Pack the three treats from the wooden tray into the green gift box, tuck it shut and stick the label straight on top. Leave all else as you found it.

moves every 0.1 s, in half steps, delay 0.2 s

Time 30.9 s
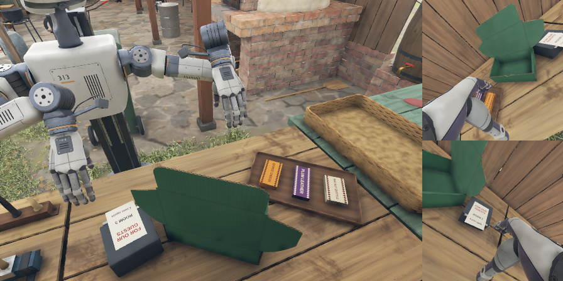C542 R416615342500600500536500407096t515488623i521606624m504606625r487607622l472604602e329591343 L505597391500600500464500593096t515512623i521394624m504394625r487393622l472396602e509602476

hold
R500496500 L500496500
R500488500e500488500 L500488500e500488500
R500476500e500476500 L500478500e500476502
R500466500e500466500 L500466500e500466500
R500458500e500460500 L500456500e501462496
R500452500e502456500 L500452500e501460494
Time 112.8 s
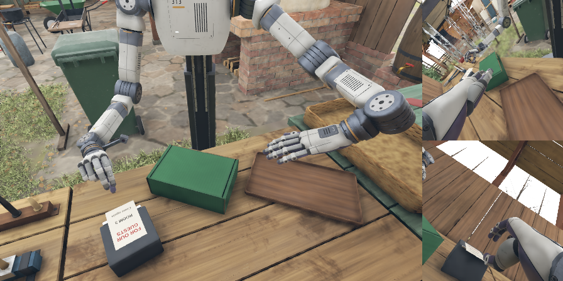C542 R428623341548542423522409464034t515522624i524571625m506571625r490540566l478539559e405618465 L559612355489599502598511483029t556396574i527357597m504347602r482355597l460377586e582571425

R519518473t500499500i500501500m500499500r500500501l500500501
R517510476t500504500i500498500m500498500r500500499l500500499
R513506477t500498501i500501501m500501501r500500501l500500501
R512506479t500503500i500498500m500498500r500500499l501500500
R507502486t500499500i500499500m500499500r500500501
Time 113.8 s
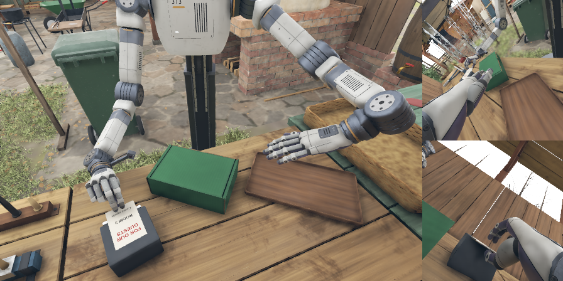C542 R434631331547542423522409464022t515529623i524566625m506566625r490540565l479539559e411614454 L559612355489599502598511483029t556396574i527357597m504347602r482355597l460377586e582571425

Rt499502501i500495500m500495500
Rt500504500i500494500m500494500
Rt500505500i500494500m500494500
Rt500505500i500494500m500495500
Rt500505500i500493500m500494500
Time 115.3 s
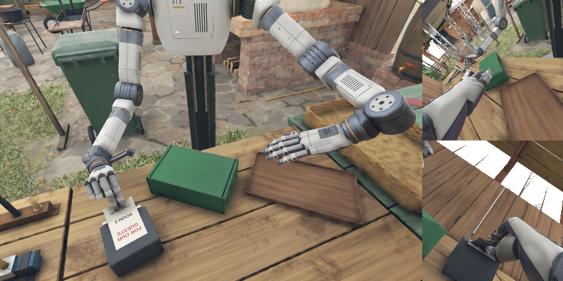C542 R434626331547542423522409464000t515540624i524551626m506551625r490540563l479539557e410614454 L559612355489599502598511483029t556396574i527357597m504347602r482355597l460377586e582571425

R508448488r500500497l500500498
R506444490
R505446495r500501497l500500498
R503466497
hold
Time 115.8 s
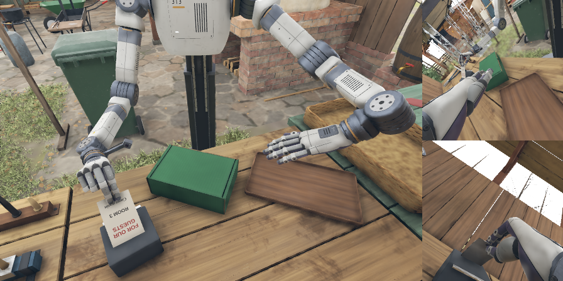C542 R436614328547543423522409464000t515540624i524550626m506551625r491540559l479540554e406613453 L559612355489599502598511483029t556396574i527357597m504347602r482355597l460377586e582571425

Rr499501499l500501499
R500500500
R503496503 L498502498
R518484519500508500500r500502499l500501499e507514525 L481508496
R539470537500518500500 L459514490498502498500
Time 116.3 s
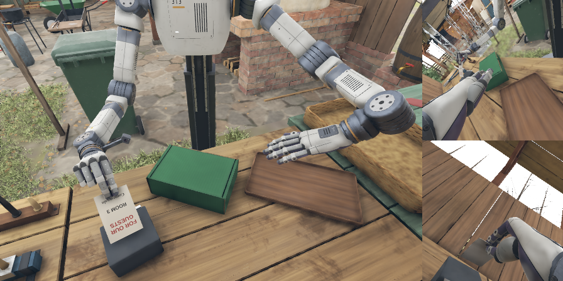C542 R436610328547542423522409464000t515540624i524550626m506551625r490541557l478541552e404612453 L559612355489599502598511483029t556396574i527357597m504347602r482355597l460377586e582571425

R554462552500526500500 L433524484498504498500
R562456558500532498500 L412532480500504500500
R565462562499534496500 L403536478500506500500
R565472564499536496500 L405536476500506500500
R567484563500536498500 L420530479500504500500
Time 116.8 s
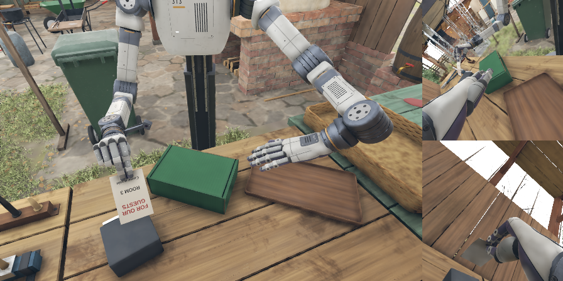C542 R447602337533543416515410460000t515540624i524550626m506551625r490543556l478542551e402616464 L546617352490599502598510481029t556396574i527357597m504347602r482355597l460377586e575573422

R571492562500536500500e565526527 L442522486
R575498564500536500500e560518514 L461516492498502500500
R576506565502536498500e553508499 L472510494
R573518564502536498500e566508500 L483506496
R570528560500534498500e587512514
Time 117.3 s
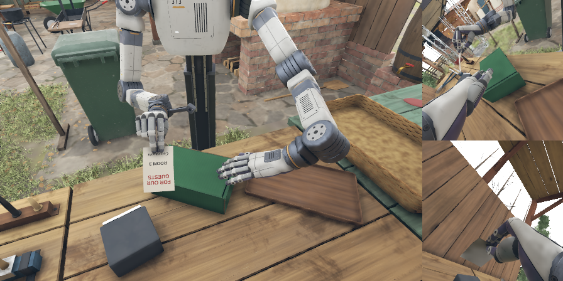C542 R464597354505542409500409458000t515540624i524550626m506551625r490543556l478542551e407619469 L527624347490599502597510477029t556396574i527357597m504347602r482355597l460377586e562575416

R567536555500532498500e593510525
R557536547502528500500e578500512
R542532534502524500500e553494491
R525524519500520500500e532492479
R510514506e515494484
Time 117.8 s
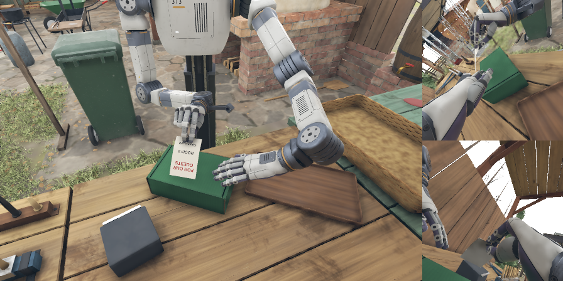C542 R481604370479542412486409460000t515540624i524550626m506551625r490543556l478542551e428621472 L525625347490599502597510477029t556396574i527357597m504347602r482355597l460377586e560575416

Re505498495
hold
hold
R500512500e495498495
R498524500e490498490 L496500501
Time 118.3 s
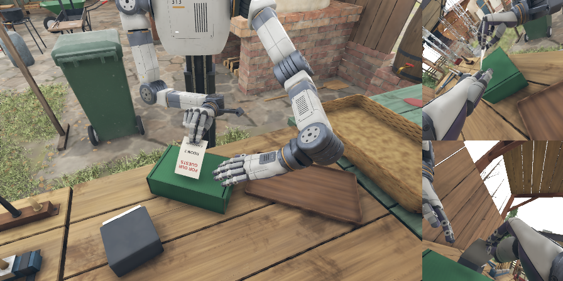C542 R484608373471542414483409461000t515540624i524550626m506551625r490543556l478542551e432620469 L524625347490599502597510477029t556396574i527357597m504347602r482355597l460377586e560575416

R498530502e487498488 L481506506
R501528504e489498488 L464510512
R502524508e492498491 L450512517e500520510
R503522512e492498491 L447514520
R503524512e492498490 L449518519
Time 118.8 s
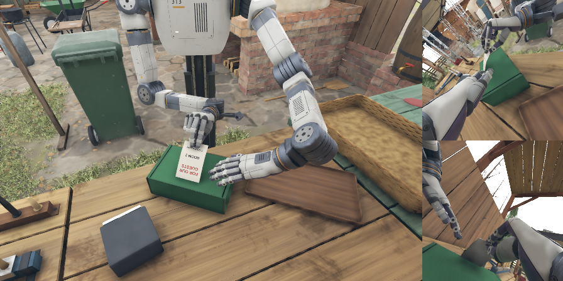C542 R484613373471542414483409461000t515540624i524550626m506551625r490543556l478542551e430619467 L521626348490599502597510477029t556396574i527357597m504347602r482355597l460377586e560577417

R504526509e496498493 L454518516
R503528505 L460520513
R501528506 L467524509
R501526504 L481526506
R500522502 L495528503
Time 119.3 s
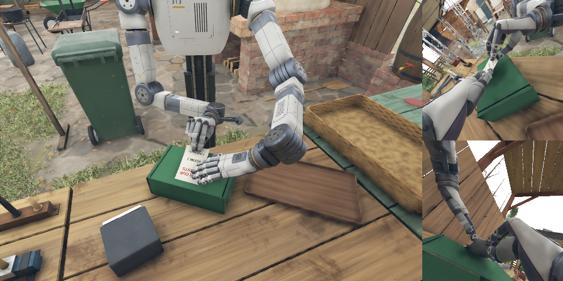C542 R485620376471542414483409461000t515540624i524550626m506551625r490543556l478542551e428619465 L508631352490599502597510477029t556396574i527357597m504347602r482355597l460377586e558582419

R502512500 L500528500
L502522500
R500500500 L502500500
L502480502i499500500
L504470509m500502502
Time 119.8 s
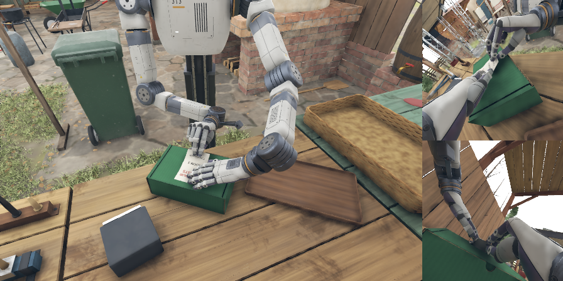C542 R485624376471542414483409461000t515540624i524550626m506551625r490543556l478542551e429619466 L505637353489599502597511477030t556396574i527357596m505345600r482355597l460377586e555584419

L507472521
L509490531
L511508532m500499500
L509524521
Rm500496498 L502532508
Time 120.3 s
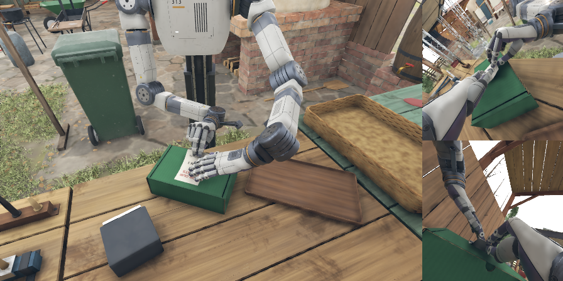C542 R485625377471542414483409461000t515540624i524550626m506551625r490543556l478542551e429619466 L507632357490599502597510477029t556396574i526357596m504347602r482355597l460377586e561586423

L500526500
Rt501509497i499495498m500497499 L500516500i500501502m500503503
Rt500503499i499498499m500499499 Li500501502m500504504
Rt500499500i500501500m500501500 Lm499503503
Rt500497500i500505501m500503500 L500506500
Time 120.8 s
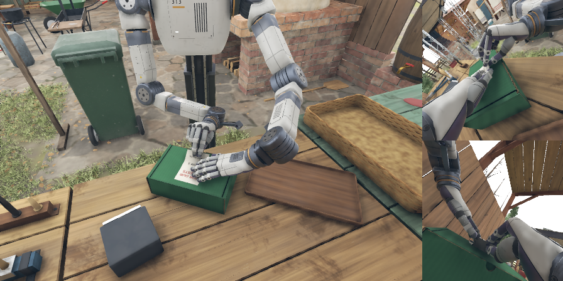C542 R485625376471542414483409461000t515539624i524550626m506551625r490543556l478542551e429619466 L508638360489599502597511477031t556396574i527356595m505344599r482355597l460377586e562588425

Rt500496499i501508501m500506500 L500506500m499503503
Rt500493499i499509499m500509500r500498504l501498502 Lm499504504
Rt500494499i500508499r500499504l500499503
Rt501495499i500505499r500498507l500499504 Lm499503504
Rt501498500r500500504l500499503 Lm499505506
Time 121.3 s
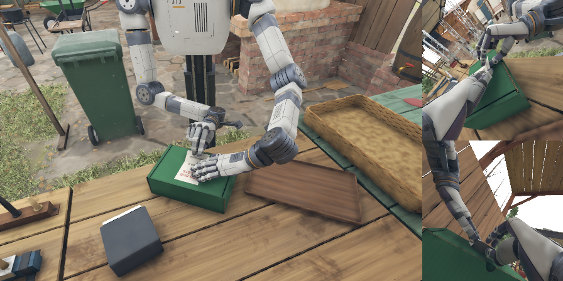C542 R485625376471542414483409461010t515532624i524557626m506557625r490543556l478542551e429619466 L507638360488599502597512477031t556396574i527356596m505344599r482355597l460377586e562589425

Rr500500504l501497504 Lm499504505
Rr500500502l501498503 Li500501501m499505506r501501501
Rt501500500r500500502l501500504
Rr500500502l500500502 Lm499505506
Rt501501500r500499501l500500501 Lm499506507
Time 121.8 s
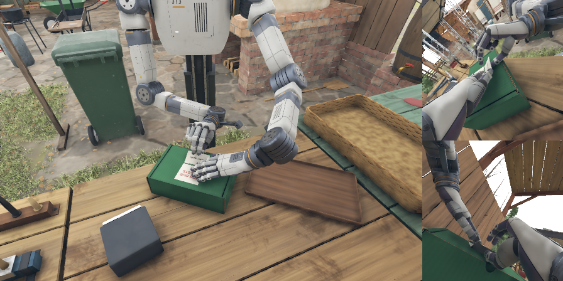C542 R485624376471542414483409461018t515528624i524562625m506561625r490541564l479539558e429619466 L507638360488599502597512477030t556396574i527357597m505345600r482355597l460377586e562589425

R503500503r500499501e497500495
R504500507e496498491 Lm499507507
R504498509t501502500e496496491 Lm499507508
R504498511e496498493
R505498513t500503500e497500497 Li500500499m498507508r499500500
R505498513 L502506500501498496500
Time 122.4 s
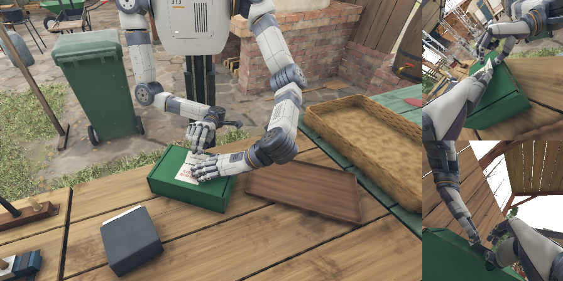C542 R485625377471542414483409461018t516528624i524562625m506561625r490540566l479539559e428619464 L507638360488599502596512477030t556396574i527357597m505346600r483355598l460377586e562589425

R504498511t499503500 Lm497507507
R504500511t499500500i500501500m500502500 Li500499500
R504498520 Li500500501m497507508
R502498528t500496500i500504500m500505500 Li500500501m496507508
R490494541 Lm496508508
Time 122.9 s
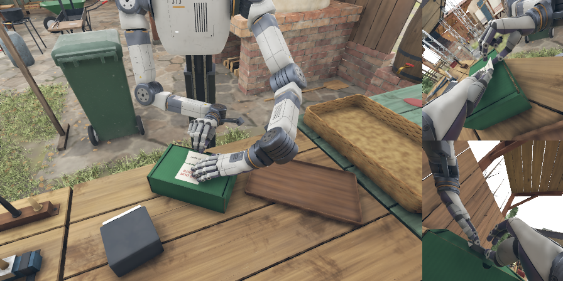C542 R487624381471542414483409461015t515531624i524562625m506562625r490540566l479539559e428619465 L507638360488599502597512477030t556396574i527357596m506346601r482355598l460377586e562589425

R478492548t500495500i500506500m500505500 Lm496507507
R459486548
R442478543t500495500i500505500m500505500 L502502498m496508508
R431472540t500496500 L502490498
R428470534t500495500i500504500m500505500 L502476500
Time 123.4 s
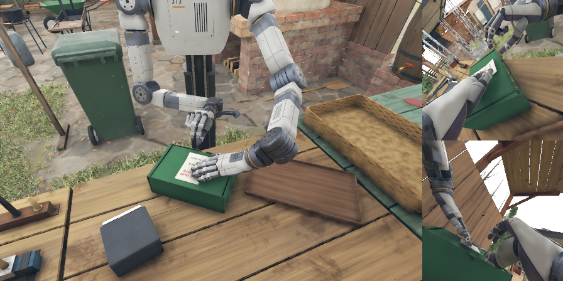C542 R482622392472542414483409461027t515526624i524568625m506568625r490540566l479539559e422621472 L507638360488599502596512477030t556396574i527357597m505346602r482355598l460377586e562589425

R426466528e424490518 L507466513m498505505
R426464526t500496500i500504500m500504500e425486514 L511464530m501500500
R433466523m500502500 L516484548m503494494
R447472518 L517508552
R469484509 L512530534m502495495
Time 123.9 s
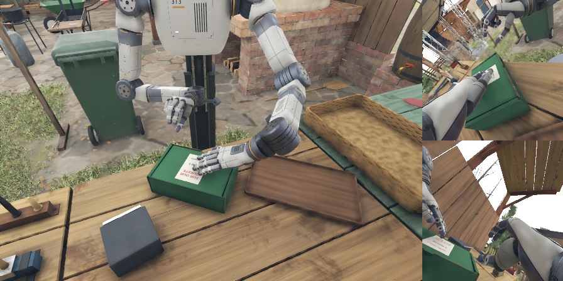C542 R463613401472543414483410461039t515520624i524574625m506574625r490540566l479539559e401620478 L509631363490599502597510477026t556396574i527357597m501353609r482355598l460377586e566589427

L504540511
R500502498 L500534500
L500518498
L500508500
hold
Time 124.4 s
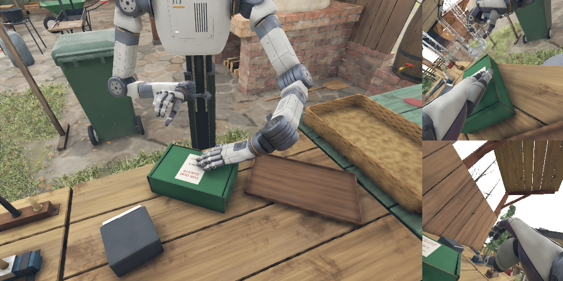C542 R456609403472542414483410461042t515519624i524575625m506575625r490540566l479539559e394618480 L511638370490599502597510477030t556396574i527357597m505346601r482355598l460377586e571593434

hold
Lm500502503
L500498500m500503503
L500480500r501500500e509490496
L502460500m500503503e515484493
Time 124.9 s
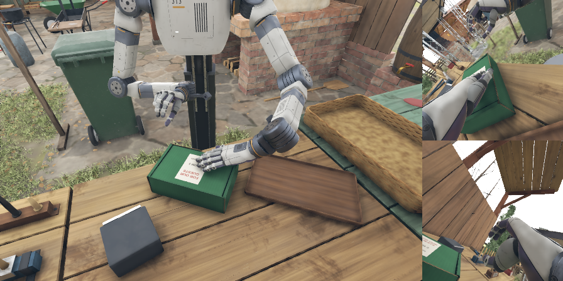C542 R456609403471542414483409461042t515519624i524575625m506575625r490540566l479539559e394618480 L511638370489599502597511477030t556396574i527357597m505345600r482355597l460377586e570593434

L513448495e517480492
L525446491m500499499e517478492
L540444485r499500500
L552444483
L561450481
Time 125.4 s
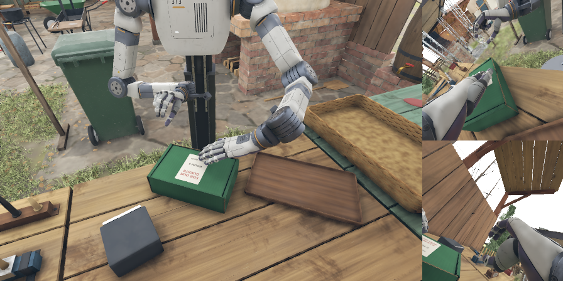C542 R456609403471542414483409461042t515519624i524575625m506575625r490540566l479539559e394618480 L514628369490599502597510477029t556396574i527357597m504348603r483355597l460377586e574589432

L571456476
L575464476
L576466475
L565472480
L553478482
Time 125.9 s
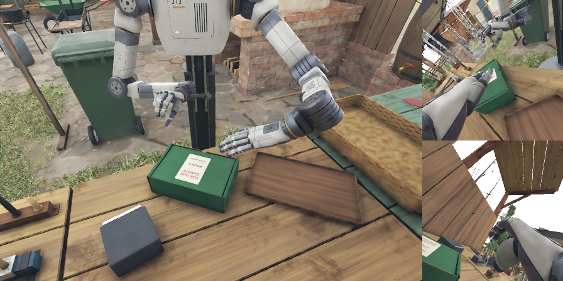C542 R456609403471542414483409461042t515519624i524575625m506575625r490540566l479539559e394618480 L531615364490599502597511477029t556396574i527357597m504347602r482355597l460377586e580581430

L528488490
L509496496
hold
hold
hold
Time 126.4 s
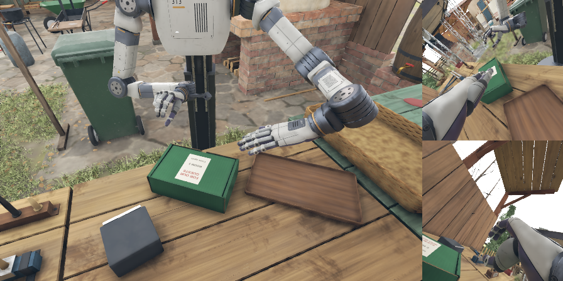C542 R456609403471542414483409461042t515519624i524575625m506575625r490540566l479539559e394618480 L542611360490599502597511477029t556396574i527357597m504347602r482355597l460377586e581576428

hold
hold
hold
hold
hold
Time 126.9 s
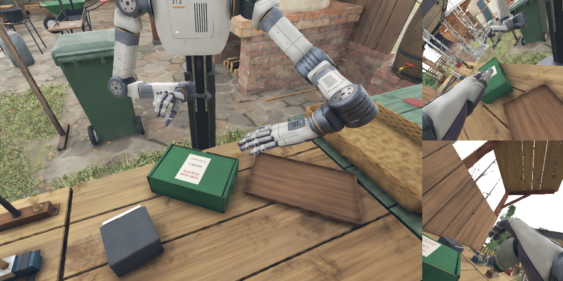C542 R456609403471542414483409461042t515519624i524575625m506575625r490540566l479539559e394618480 L542611360490599502597510477029t556396574i527357597m504347602r482355597l460377586e581576428

hold
hold
hold
hold
hold
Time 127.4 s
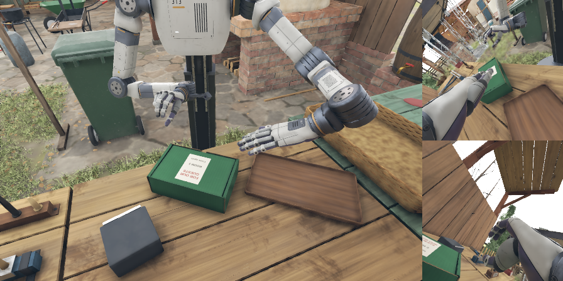C542 R456609403471542414483409461042t515519624i524575625m506575625r490540566l479539559e394618480 L542611360490599502597510477029t556396574i527357597m504347602r482355597l460377586e581576428

done
